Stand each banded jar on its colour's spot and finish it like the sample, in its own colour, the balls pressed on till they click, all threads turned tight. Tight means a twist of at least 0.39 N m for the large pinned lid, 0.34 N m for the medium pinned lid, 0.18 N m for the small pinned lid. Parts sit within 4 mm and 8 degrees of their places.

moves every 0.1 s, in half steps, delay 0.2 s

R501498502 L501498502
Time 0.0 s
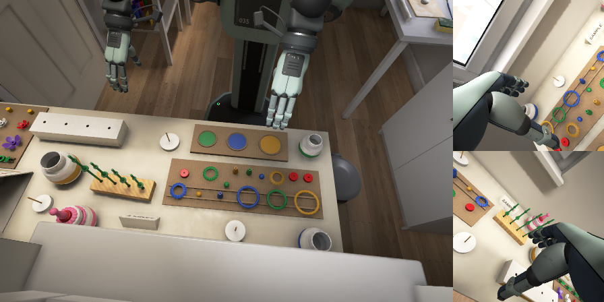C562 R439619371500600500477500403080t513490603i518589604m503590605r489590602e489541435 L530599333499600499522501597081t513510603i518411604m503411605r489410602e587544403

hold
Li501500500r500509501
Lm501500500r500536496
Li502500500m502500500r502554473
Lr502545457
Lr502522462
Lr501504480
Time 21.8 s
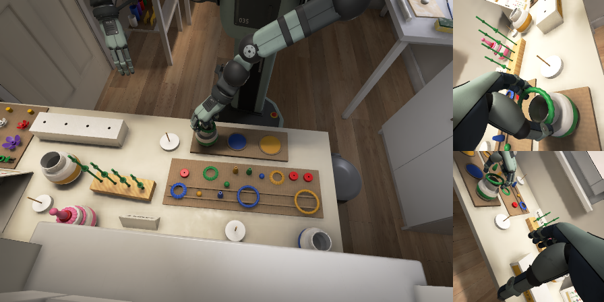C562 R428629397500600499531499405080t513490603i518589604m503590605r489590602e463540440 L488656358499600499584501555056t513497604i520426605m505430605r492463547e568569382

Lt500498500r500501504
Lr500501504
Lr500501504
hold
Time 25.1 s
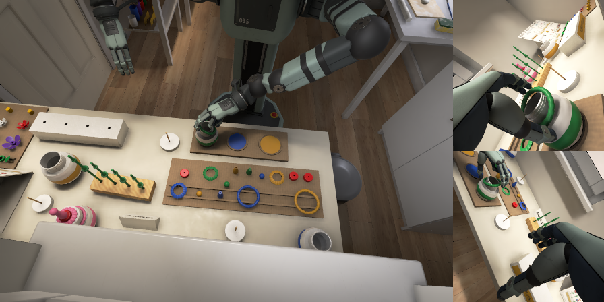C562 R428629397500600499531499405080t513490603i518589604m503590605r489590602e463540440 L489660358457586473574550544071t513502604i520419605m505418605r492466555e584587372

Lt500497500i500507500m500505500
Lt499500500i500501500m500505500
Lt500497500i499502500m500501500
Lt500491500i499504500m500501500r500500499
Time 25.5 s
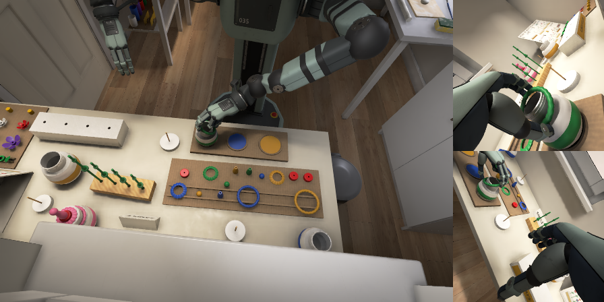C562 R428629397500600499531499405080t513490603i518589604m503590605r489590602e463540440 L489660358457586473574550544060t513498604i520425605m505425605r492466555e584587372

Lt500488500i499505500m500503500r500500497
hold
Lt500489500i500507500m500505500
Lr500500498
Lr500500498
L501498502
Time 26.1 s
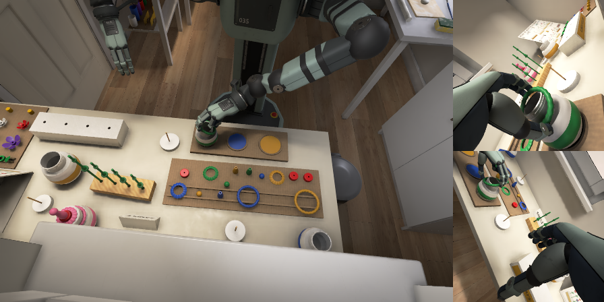C562 R428629397500600499531499405080t513490603i518589604m503590605r489590602e463540440 L489660358457586473574550544058t513496604i520426605m505425605r492466552e584587372

L498494501506500490500r500500498
L496488499511500478500
L496484499515500471500
L496484499516500467500t501490500r500499498
L493486498517500464500
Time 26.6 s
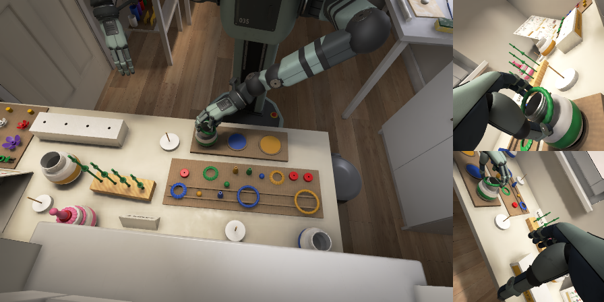C562 R429629397500600500531500405080t513490603i518589604m503590605r489590602e463540440 L489659358464590477578543546058t512496604i521426605m505425605r492466549e582582374

L493488496517498464500
L495490495517498464500
L495494497514500469500r500499499
L498496501509500481500
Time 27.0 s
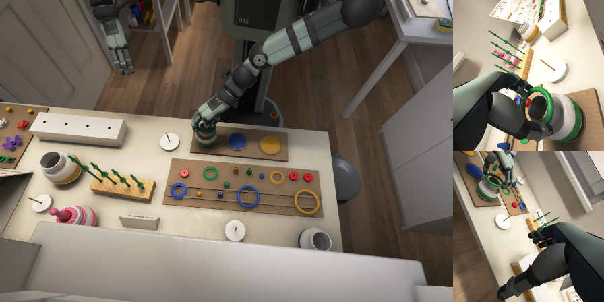C562 R428629397500600499531499405080t513490603i518589604m503590605r489590602e463540440 L488656358490599489585514551058t513496604i521426605m505425605r492465548e572571379

L501498502
hold
hold
L502514501498500501500
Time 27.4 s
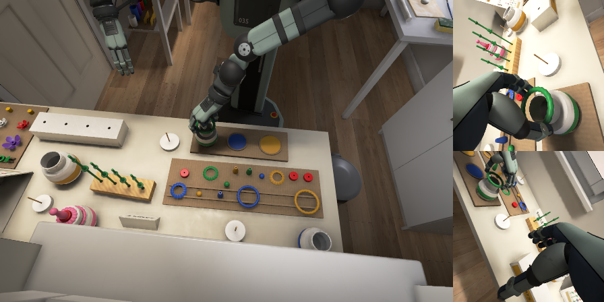C562 R428629397500600499531499405080t513490603i518589604m503590605r489590602e463540440 L487656358505600497586497551058t513496604i521426605m505425605r492464547e565569382

L503530503
L503534503
L502526501t501492501i499505501m500503500
L502514501t500497500i500502500m500501500
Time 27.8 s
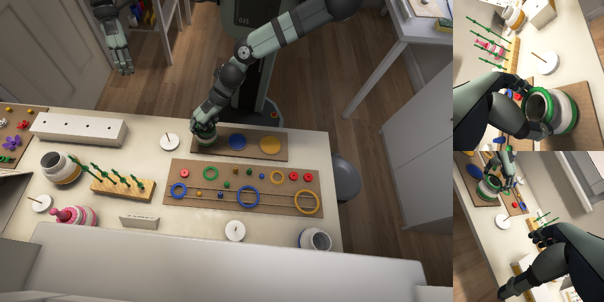C562 R428629397500600499531499405080t513490603i518589604m503590605r489590602e463540440 L487659358505600496586497552058t513496604i521426605m505425605r492464547e564571382

Lt500501500i500499500m500499500
hold
Li500499500m500499500
Lt500501500i500499500m500499500
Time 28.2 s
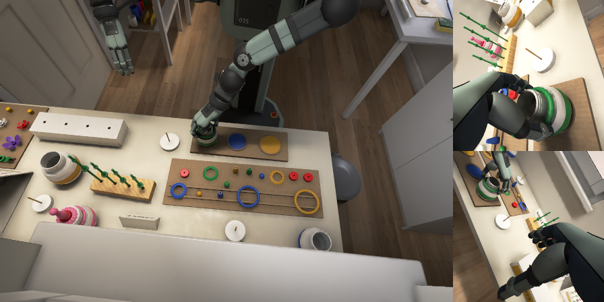C562 R428629397500600499531499405080t513490603i518589604m503590605r489590602e463540440 L487663358505600496586498552060t513498604i521426605m505425605r492464547e563573381

Lt500503500i500497500m500497500
Lt500504500i500495500m500496500
Lt500503500m500497500
Lt500501500m500499500r500501503
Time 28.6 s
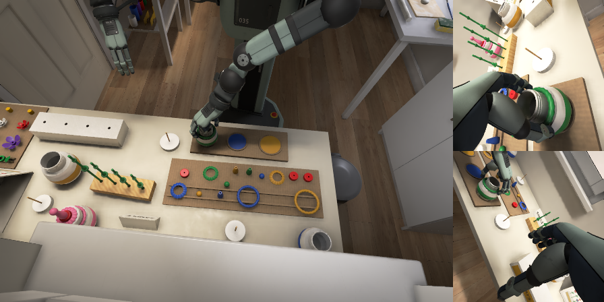C562 R428629397500600499531499405080t513490603i518589604m503590605r489590602e463540440 L487663358505600496586498552064t513500604i521423605m505422605r492464547e563573381

Lt500499500i499500500r500501504
Lr500500505
Lr500501505
Li500501500r500501504
Lr500501503
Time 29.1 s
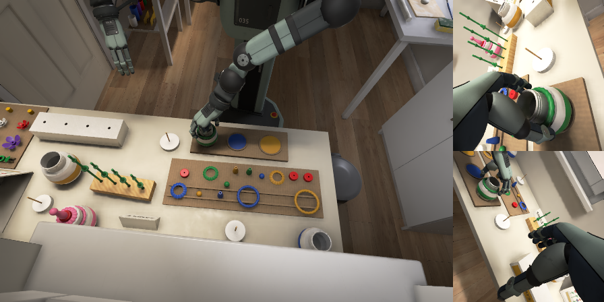C562 R428629397500600499531499405080t513490603i518589604m503590605r489590602e463540440 L487663358505600496586498552068t513501604i520420605m505420605r492465550e563573381

hold
Rr500499500 Lr500500501
Ri501500500m501500500r500483501
Ri502500500r501456489
Rm502500500r502447464
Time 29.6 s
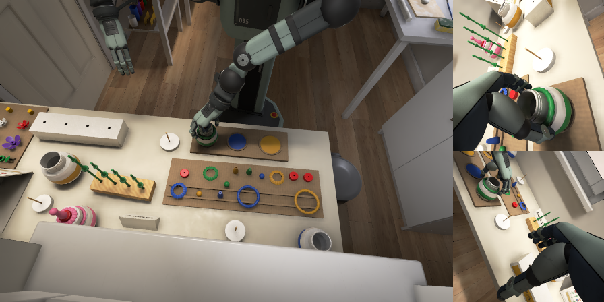C562 R428629397500600499531499405080t513490603i518589604m503590605r489590602e463540440 L487663358505600496586498552068t513501604i520421605m505420605r492466555e563573381

Rr502463455
Rr501486465
hold
Rr500500495
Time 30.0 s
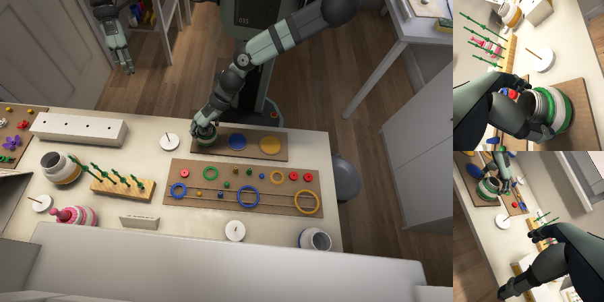C562 R428629397500600499531499405080t513490603i520589604m505590605r491535572e463540440 L487663358505600496586498552068t513501604i520421605m505420605r492466555e563573381

L502494501
L502470501
L507444502e517474510
L536436503500498500500
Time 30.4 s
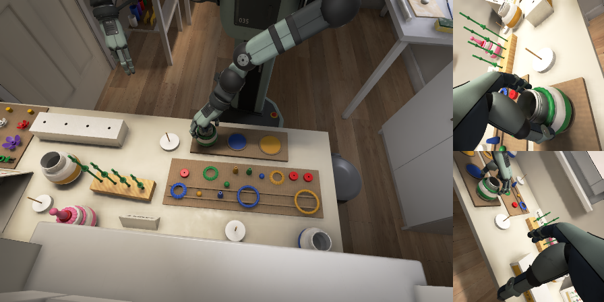C562 R428629397500600499531499405080t513489603i520589604m505590605r491533556e463540440 L488663358505600496586498552068t513501604i520421605m505420605r492466555e563573381

L567440502500496500500
L585450501501494502500
L594462501501492502500
L596470503502492501500
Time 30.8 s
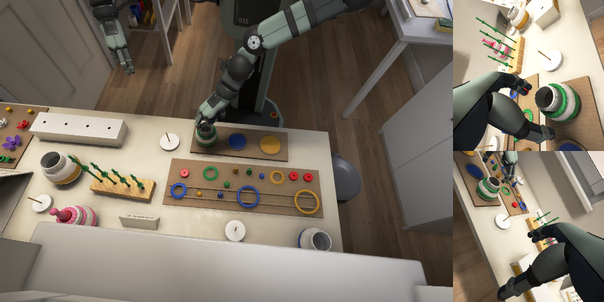C562 R428629397500600499531499405080t513489603i520589604m505590605r491533556e463540440 L495650358505600496585498553068t513501604i520421605m505420605r492466555e573565384

L596474503502492501500e594490518
L596476503500492500500e595496522
L598478502500492500500
L598478502502494501500
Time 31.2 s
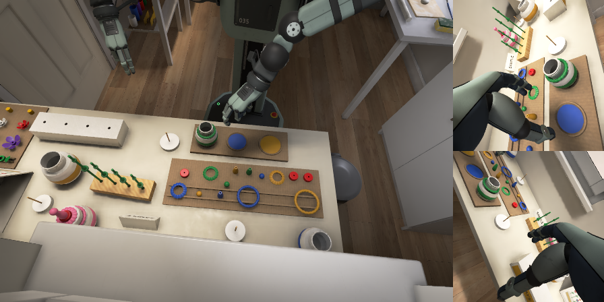C562 R428629397500600499531499405080t513489603i520589604m505590605r491533556e463540440 L516643358503600497582499558068t513501604i520421605m505420605r492466555e594559387

L598480502502494501500
L598480502500492500500
L598482500500492500500
L598482500501492502500
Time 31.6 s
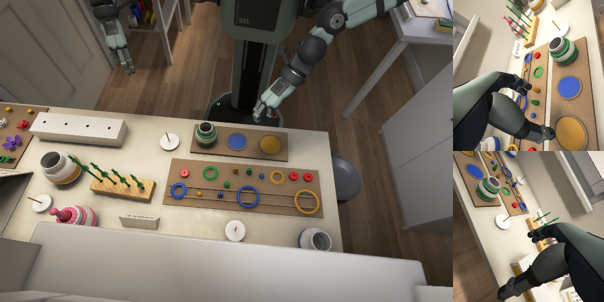C562 R429629397500600499531499405080t513489603i520589604m505590605r491533556e463540440 L537638358502600498578500562068t513501604i520421605m505420605r492466555e616561395

L598482502501492502500e587552553
L596484503502492499500e583574544
L598484502502492499500e573592538
L598484500500492500500e560596535
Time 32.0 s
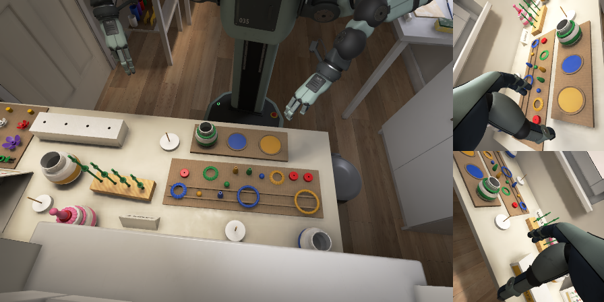C562 R429629397500600499531499405080t513489603i520589604m505590605r491533556e463540440 L559634358501600498574501567068t513501604i520421605m505420605r492466555e636569408

L598484500500492500500e544590531
L596486501500494500500e531578531
L592486502501494498500e521560525
L575486502
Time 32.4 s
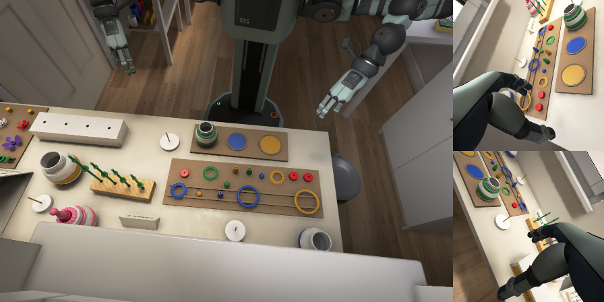C562 R429629397500600499531499405080t513489603i520589604m505590605r491533556e463540440 L581631358499600499570501571067t513501604i520421605m505420605r492466555e650591416

L554490502499498498500
L529494500
hold
hold
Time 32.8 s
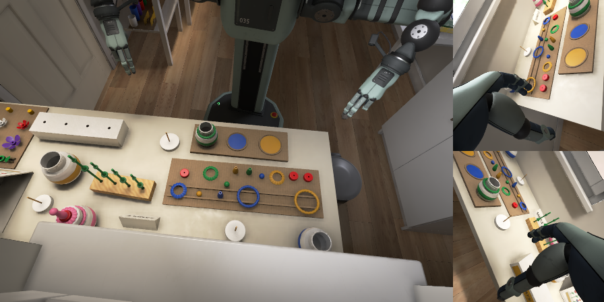C562 R429629397500600500531500405080t513489603i520589604m505590605r491533556e463540440 L598629358499600499568501573067t513501604i520421605m505420605r492466555e654602421

hold
hold
hold
L496496501
